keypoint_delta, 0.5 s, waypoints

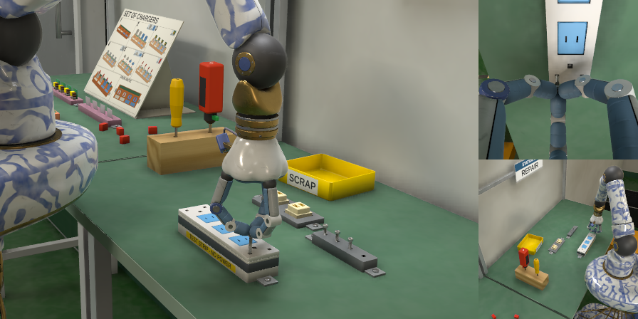R 29 397 959, -1 100 0, 100 1 2, 3, tips 0 -11 133, 8 5 133, -7 4 133. Base. Camera 467, 1 28 96, 100 -3 0

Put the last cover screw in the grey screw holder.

R613500531503500500494500500t500505497i493496495m506497495 B500500500
